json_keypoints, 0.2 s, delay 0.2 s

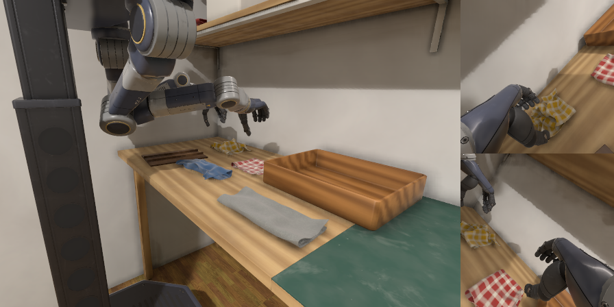R 456 -46 935, 48 22 -85, 78 35 53, 60, tips 15 9 124, 21 84 125, 4 84 125, -13 85 121, -27 87 109. L 493 260 907, 16 -5 -99, -95 26 -17, 59, tips 15 -10 124, 21 -84 125, 4 -84 125, -13 -85 122, -27 -87 110. Base. Camera -116 -705 1070, 56 78 -27, 81 -58 1
{"right": {"points": [397.8, -71.5, 1037.1, 424.6, -59.4, 914.1, 486.6, -31.7, 956.2], "thumb": [14.8, 9.2, 124.3], "index": [20.9, 84.2, 125.4], "middle": [3.9, 83.9, 125.2], "ring": [-12.7, 84.8, 121.4], "little": [-27.4, 87.0, 108.8]}, "left": {"points": [473.0, 265.5, 1025.4, 454.9, 269.9, 900.4, 530.5, 249.4, 914.0], "thumb": [14.6, -9.6, 124.3], "index": [20.8, -84.1, 125.2], "middle": [4.1, -84.0, 124.8], "ring": [-12.7, -84.9, 121.9], "little": [-27.1, -86.8, 109.6]}, "base": [0.0, 0.0, 0.000]}

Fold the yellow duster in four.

{"right": {"points": [401.1, -61.9, 1025.1, 422.3, -48.7, 901.1, 485.5, -19.7, 940.8], "thumb": [14.9, 9.0, 124.3], "index": [20.9, 84.3, 125.4], "middle": [3.9, 84.0, 125.2], "ring": [-12.7, 84.9, 121.5]}, "left": {"points": [473.0, 265.5, 1025.4, 454.8, 270.0, 900.4, 530.6, 249.4, 914.1], "thumb": [14.6, -9.4, 124.3], "index": [20.8, -84.3, 125.2], "middle": [4.1, -84.2, 124.8], "ring": [-12.7, -84.4, 121.8], "little": [-27.0, -86.8, 109.6]}}
